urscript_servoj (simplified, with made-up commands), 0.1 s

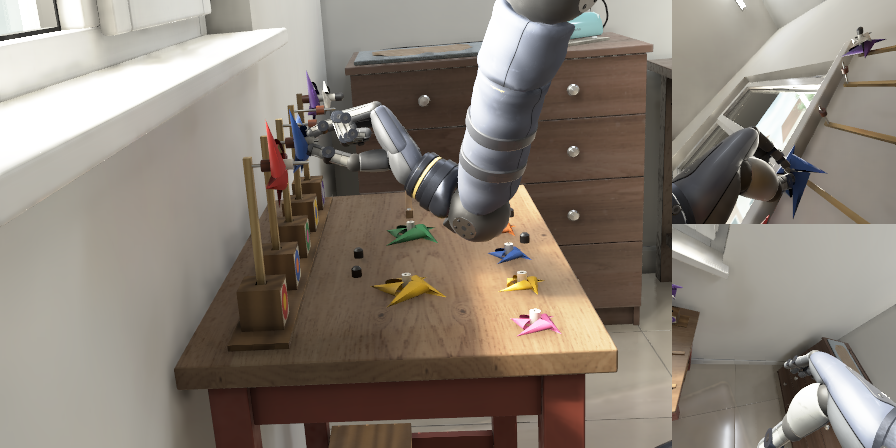R joints 77 49 -50 113 61 -99 50, 545 -226 419, 0 0 -100, 100 0 0, 96, tips 15 -12 123, 21 106 124, 4 106 125, -13 107 122, -28 104 102. L joints 33 69 -95 89 -80 -96 117, 481 492 196, 83 55 0, -30 45 -84, 0, tips 15 -38 124, 16 -60 126, 6 -45 64, -10 -42 57, -22 -41 52. Torso joints 717. Base. Camera -214 1243 393, 64 -71 -29, -76 -65 -8
right: servoj([1.3354, 0.8600, -0.8807, 1.9660, 1.0611, -1.7234, 0.8715])
right: rq_move(0)
right: set_thumb([0.015, -0.012, 0.123])
right: set_index([0.021, 0.106, 0.124])
right: set_middle([0.004, 0.106, 0.125])
right: set_ring([-0.013, 0.107, 0.122])
right: set_little([-0.028, 0.104, 0.102])
left: servoj([0.5731, 1.2078, -1.6618, 1.5477, -1.3952, -1.6841, 2.0380])
left: rq_move(255)
left: set_thumb([0.015, -0.038, 0.124])
left: set_index([0.016, -0.060, 0.126])
left: set_middle([0.006, -0.045, 0.064])
left: set_ring([-0.010, -0.042, 0.057])
left: set_little([-0.022, -0.041, 0.052])
set_torso([0.717])
set_base([0.000, 0.000, 0.0000])

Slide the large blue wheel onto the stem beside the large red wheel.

left: servoj([0.5813, 1.2029, -1.6543, 1.5219, -1.3897, -1.6641, 2.0571])
left: set_thumb([0.016, -0.045, 0.122])
left: set_index([0.017, -0.051, 0.123])
left: set_middle([0.006, -0.044, 0.065])
left: set_ring([-0.010, -0.042, 0.058])
left: set_little([-0.021, -0.040, 0.053])
set_base([0.000, 0.000, -0.0003])
